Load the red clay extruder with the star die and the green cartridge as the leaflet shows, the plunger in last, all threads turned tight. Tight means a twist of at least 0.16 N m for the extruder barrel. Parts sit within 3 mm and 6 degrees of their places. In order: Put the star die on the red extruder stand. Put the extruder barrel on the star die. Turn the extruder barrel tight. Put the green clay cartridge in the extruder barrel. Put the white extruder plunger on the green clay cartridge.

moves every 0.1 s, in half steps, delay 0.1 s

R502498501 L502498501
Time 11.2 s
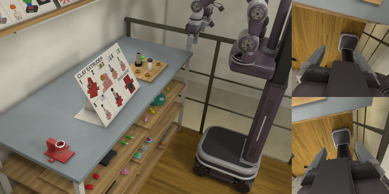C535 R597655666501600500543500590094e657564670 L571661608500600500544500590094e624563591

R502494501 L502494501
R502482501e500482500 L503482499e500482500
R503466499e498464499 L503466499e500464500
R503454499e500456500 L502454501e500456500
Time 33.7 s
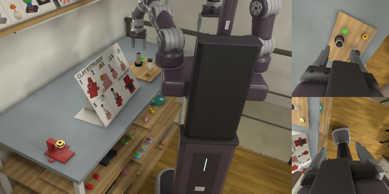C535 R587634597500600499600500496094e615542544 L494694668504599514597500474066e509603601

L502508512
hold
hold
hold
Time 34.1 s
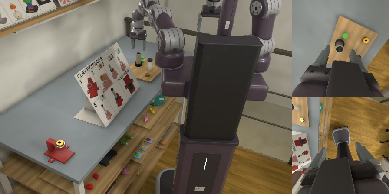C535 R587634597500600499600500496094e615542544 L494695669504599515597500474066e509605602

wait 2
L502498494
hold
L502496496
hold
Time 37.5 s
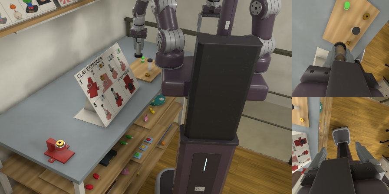C535 R587634597500600499600500496094e615542544 L494678634501600506599500487032e511572585

L487446406488484502500
L481454405494480500500
L475462403496476500500
L470470401496472500500
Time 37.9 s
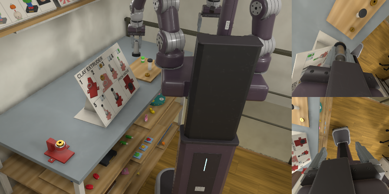C535 R587634597500600499600500496094e615542544 L490668614500600501600500502032e510559571

L466476399498468499500
L462484402498464499500
L461490406497464501500
L462492409497464501500
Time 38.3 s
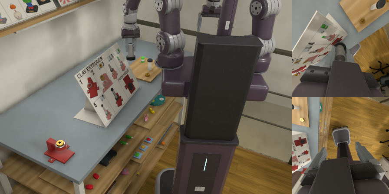C535 R587634597500600499600500496094e615542544 L482665593500600501596499527032e508553558

L464492414497464501500
L465492418497464501500
L466494421497464501500
L467494422498462499500
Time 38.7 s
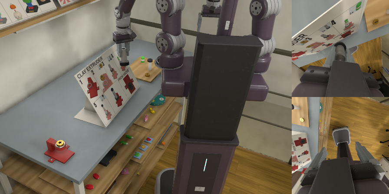C535 R587634597500600499600500496094e615542544 L474664575500600501585499553032e506551548

L469494424498464499500
L468494426497464501500
L469494429497464501500
L469494429497464501500
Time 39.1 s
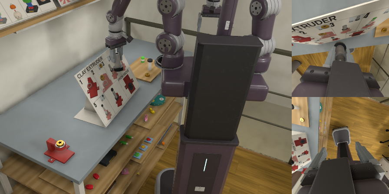C535 R587634596500600499600500496094e615542544 L467663559501600501567499574032e504550540

L469494429499464502500
L467494428499462502500
L467494428497462501500
L468494426497464501500
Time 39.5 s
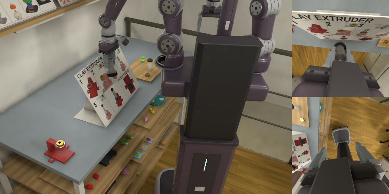C535 R587634596500600499600500496094e615542544 L460662543500600501544499590032e501550534

L469494424498464499500
L467494422498462499500
L466496421497464501500
L463500417497464501500
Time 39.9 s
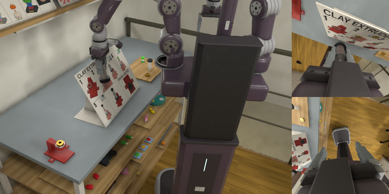C535 R587634596500600499600500496094e615542544 L453662527501600501518499598032e497551527

L460502414497464501500
L458508409497464501500
L455512406497464501500
L452516407497466501500
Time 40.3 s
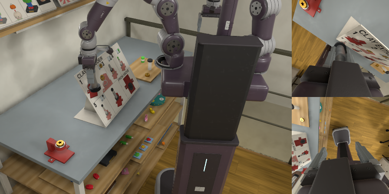C535 R587634596500600499600500496094e615542544 L443664507501600501490499600032e489556517

L451522408499470502500
L450528410498472504500
L450532412495474507500
L450536412494478508500
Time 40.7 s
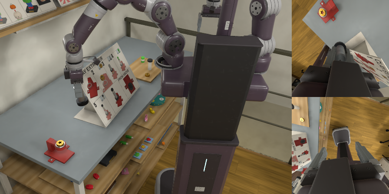C535 R587634596500600499600500496094e615542544 L432670488499600500469499595032e480565506

L449540414495480511500
L449544418495482511500
L450550423494484510500
L449552425493486512500
